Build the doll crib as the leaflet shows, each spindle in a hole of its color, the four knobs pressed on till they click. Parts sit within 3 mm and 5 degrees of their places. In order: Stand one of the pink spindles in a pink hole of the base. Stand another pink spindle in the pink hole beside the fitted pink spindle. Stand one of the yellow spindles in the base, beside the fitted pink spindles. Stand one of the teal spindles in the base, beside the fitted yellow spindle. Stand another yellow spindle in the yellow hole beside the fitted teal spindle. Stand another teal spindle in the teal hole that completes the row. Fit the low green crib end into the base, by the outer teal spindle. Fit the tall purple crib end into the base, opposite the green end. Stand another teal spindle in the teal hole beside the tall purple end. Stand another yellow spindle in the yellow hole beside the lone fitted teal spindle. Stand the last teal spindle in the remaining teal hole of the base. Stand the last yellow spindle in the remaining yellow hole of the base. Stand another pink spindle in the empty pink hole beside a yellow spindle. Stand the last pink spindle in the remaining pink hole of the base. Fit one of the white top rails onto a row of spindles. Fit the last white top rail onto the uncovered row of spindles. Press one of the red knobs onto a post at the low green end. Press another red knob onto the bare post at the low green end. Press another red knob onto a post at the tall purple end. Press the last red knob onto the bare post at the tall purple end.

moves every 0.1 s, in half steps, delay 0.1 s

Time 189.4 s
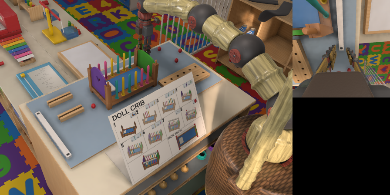C545 R508741582500600500440500580038e561639496

R502530495
R503538497
R503542497
R504538499
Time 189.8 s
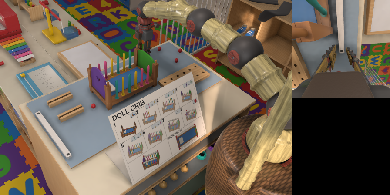C545 R508749581501600500440501580038e561643497

R503528497
R503514497
R503502497
hold
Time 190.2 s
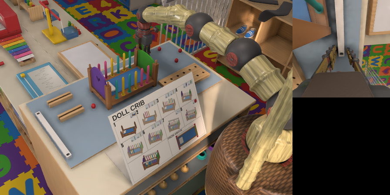C545 R507755582500600500440500580038e560648497

hold
R503496497501500502462
hold
hold
hold
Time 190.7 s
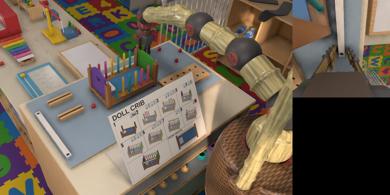C545 R508755581500600500440500580038e561648497

hold
hold
hold
hold
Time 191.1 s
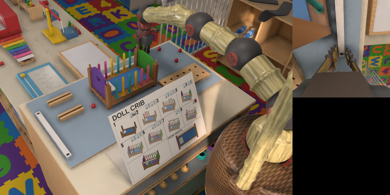C545 R507755581500600500440500580022e561648497

hold
hold
R506496498
R511496502500502500500
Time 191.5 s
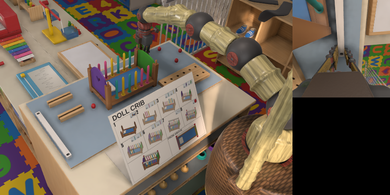C545 R508755581500600500440500580021e561648497

R522494509
R539494518500502500500
R554494525500502500500
R560494529500504500500
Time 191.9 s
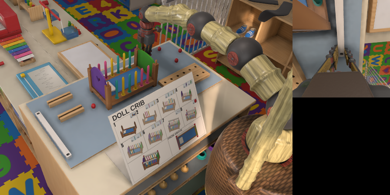C545 R512754584500600500441500581021e563648498

R560494531
R560496529500504500500
R559496527
R555496527500504500500
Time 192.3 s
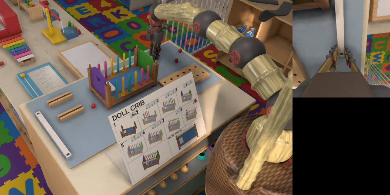C545 R524754591500600500443500582021e569649502

R549496522
R537498514
R524496506501502502515
R511496500
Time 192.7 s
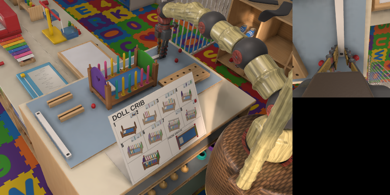C545 R534755597500600500444500583021e575651505

hold
hold
hold
hold
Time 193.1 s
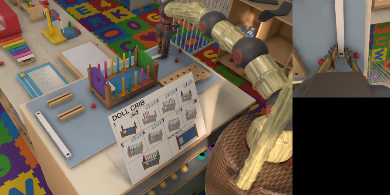C545 R535755598500600500445500584031e575651506

hold
R495494491
R484494485
R469492475
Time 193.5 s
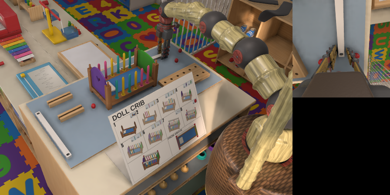C545 R535755597500600500445500584036e575650505

R457490465
R446490458
R442492458
R439498456
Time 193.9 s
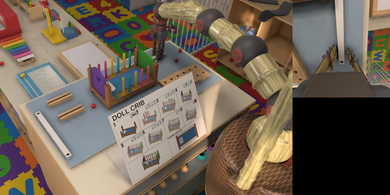C545 R526754591500600500445500584036e570646502

R442498459
R452502462
R463502469500500500500
R475500479
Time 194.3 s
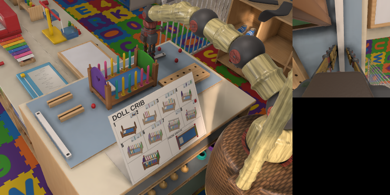C545 R513754583500600500445500584036e563645498

R486498486
R495496493
hold
hold
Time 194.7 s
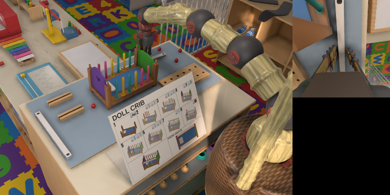C545 R509755580500600500445500583036e561645497

hold
R503496497
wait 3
R504496499500500500464
hold
R503496497
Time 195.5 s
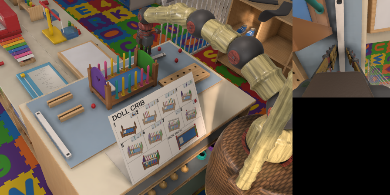C545 R509755580500600500445500583036e561645497

hold
hold
hold
hold
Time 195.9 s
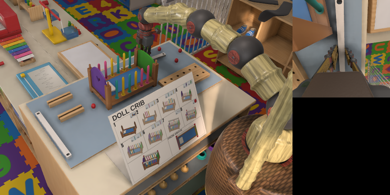C545 R509755580500600500445500583024e561645497

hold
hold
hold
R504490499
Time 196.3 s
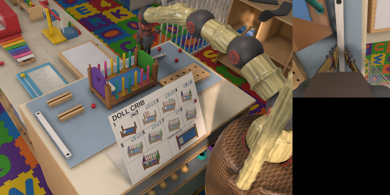C545 R509755580500600500445500583021e561645497

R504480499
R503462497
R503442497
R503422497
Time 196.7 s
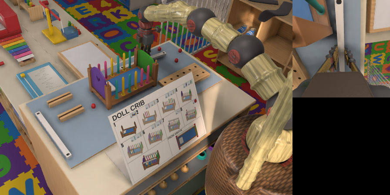C545 R509751580500600500445500583021e561642496

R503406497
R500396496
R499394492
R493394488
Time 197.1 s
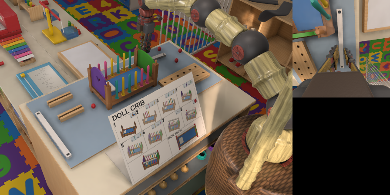C545 R509733580500600501445499583017e563630494

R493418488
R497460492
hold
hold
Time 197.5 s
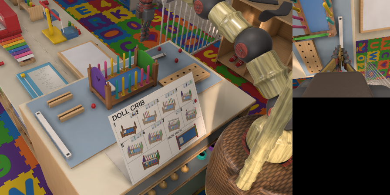C545 R507716578500600501445499583000e563621491

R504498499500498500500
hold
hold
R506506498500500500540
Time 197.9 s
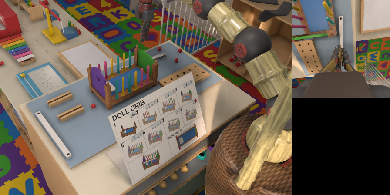C545 R507717578500600500444500583000e563622491

R506518500
R507536502
R508548504501502502500
R510558503
